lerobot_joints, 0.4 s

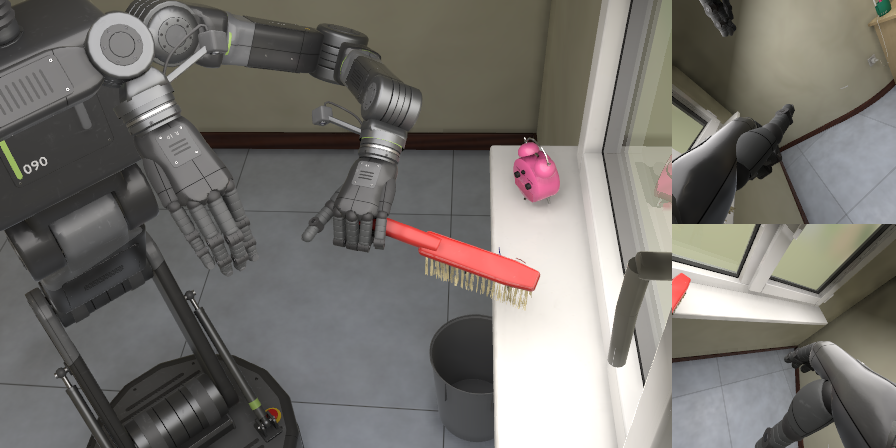R joints 118 7 -89 95 -99 91 -93, 431 74 269, 0 0 -100, 100 0 0, 96, tips 15 -12 123, 21 106 124, 4 106 125, -13 107 122, -28 104 102. L joints 12 61 -5 113 98 -62 -38, 408 265 67, 17 -27 -95, -49 81 -32, 0, tips 65 -95 80, 22 -46 69, 5 -42 67, -12 -44 70, -30 -54 80. Torso joints 387. Camera 1033 -142 867, -60 37 -70, 61 79 -10
{"right_j1.pos": 118.3, "right_j2.pos": 7.4, "right_j3.pos": -88.7, "right_j4.pos": 94.8, "right_j5.pos": -98.6, "right_j6.pos": 90.8, "right_j7.pos": -92.8, "right_grip.pos": 100, "right_thumb_x.pos": 14.9, "right_thumb_y.pos": -12.0, "right_thumb_z.pos": 123.1, "right_index_x.pos": 21.1, "right_index_y.pos": 105.6, "right_index_z.pos": 124.2, "right_middle_x.pos": 3.9, "right_middle_y.pos": 106.3, "right_middle_z.pos": 125.3, "right_ring_x.pos": -12.6, "right_ring_y.pos": 106.7, "right_ring_z.pos": 121.6, "right_little_x.pos": -28.2, "right_little_y.pos": 104.3, "right_little_z.pos": 102.2, "left_j1.pos": 12.1, "left_j2.pos": 61.0, "left_j3.pos": -5.3, "left_j4.pos": 113.3, "left_j5.pos": 98.2, "left_j6.pos": -61.8, "left_j7.pos": -38.0, "left_grip.pos": 0, "left_thumb_x.pos": 64.6, "left_thumb_y.pos": -95.1, "left_thumb_z.pos": 80.0, "left_index_x.pos": 22.5, "left_index_y.pos": -45.9, "left_index_z.pos": 68.8, "left_middle_x.pos": 4.9, "left_middle_y.pos": -41.6, "left_middle_z.pos": 66.6, "left_ring_x.pos": -11.9, "left_ring_y.pos": -44.5, "left_ring_z.pos": 70.3, "left_little_x.pos": -30.2, "left_little_y.pos": -54.0, "left_little_z.pos": 80.2, "t1.pos": 387.0}

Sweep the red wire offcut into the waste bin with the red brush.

{"right_j1.pos": 118.4, "right_j2.pos": 7.4, "right_j3.pos": -88.7, "right_j4.pos": 94.6, "right_j5.pos": -98.5, "right_j6.pos": 90.8, "right_j7.pos": -93.0, "right_grip.pos": 100, "right_thumb_x.pos": 14.9, "right_thumb_y.pos": -12.0, "right_thumb_z.pos": 123.1, "right_index_x.pos": 21.1, "right_index_y.pos": 105.6, "right_index_z.pos": 124.3, "right_middle_x.pos": 3.9, "right_middle_y.pos": 106.3, "right_middle_z.pos": 125.3, "right_ring_x.pos": -12.6, "right_ring_y.pos": 106.7, "right_ring_z.pos": 121.6, "right_little_x.pos": -28.2, "right_little_y.pos": 104.3, "right_little_z.pos": 102.2, "left_j1.pos": -18.5, "left_j2.pos": 49.9, "left_j3.pos": 25.7, "left_j4.pos": 117.9, "left_j5.pos": 109.9, "left_j6.pos": -62.1, "left_j7.pos": -52.3, "left_grip.pos": 0, "left_thumb_x.pos": 64.0, "left_thumb_y.pos": -95.4, "left_thumb_z.pos": 80.0, "left_index_x.pos": 22.5, "left_index_y.pos": -45.9, "left_index_z.pos": 65.8, "left_middle_x.pos": 5.2, "left_middle_y.pos": -43.4, "left_middle_z.pos": 63.4, "left_ring_x.pos": -11.9, "left_ring_y.pos": -44.5, "left_ring_z.pos": 67.3, "left_little_x.pos": -29.2, "left_little_y.pos": -53.1, "left_little_z.pos": 79.2, "t1.pos": 385.7}
